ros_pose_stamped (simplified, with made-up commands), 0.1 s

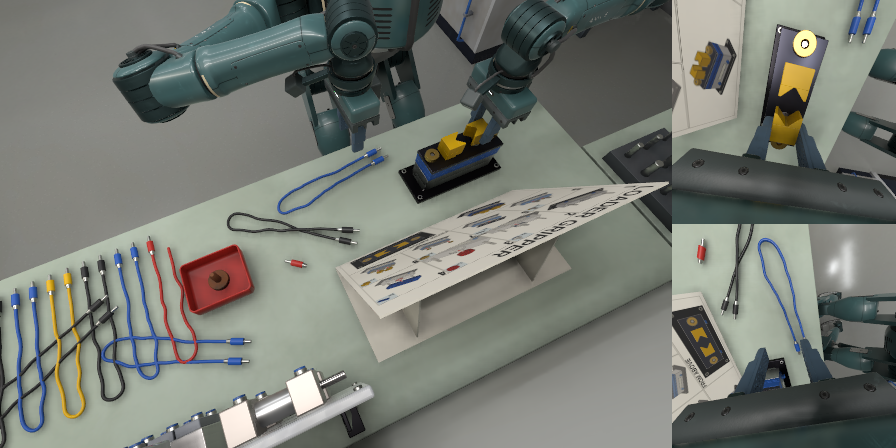R 326 -210 163, 1 0 -100, -100 -1 -1, 45. L 395 33 126, 0 0 -100, -100 0 0, 31. Base. Camera 693 -379 667, -39 13 -91, 40 92 -4
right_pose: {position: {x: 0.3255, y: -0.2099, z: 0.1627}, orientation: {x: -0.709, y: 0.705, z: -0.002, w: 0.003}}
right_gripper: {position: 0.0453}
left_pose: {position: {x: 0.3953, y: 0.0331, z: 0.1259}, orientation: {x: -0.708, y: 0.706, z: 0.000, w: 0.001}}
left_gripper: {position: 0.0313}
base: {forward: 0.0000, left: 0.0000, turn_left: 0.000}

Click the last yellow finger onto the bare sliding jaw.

right_pose: {position: {x: 0.3255, y: -0.2098, z: 0.1627}, orientation: {x: -0.710, y: 0.705, z: -0.002, w: 0.003}}
left_pose: {position: {x: 0.3953, y: 0.0332, z: 0.1240}, orientation: {x: -0.708, y: 0.706, z: 0.000, w: 0.001}}
left_gripper: {position: 0.0000}
base: {forward: 0.0000, left: -0.0001, turn_left: 0.000}
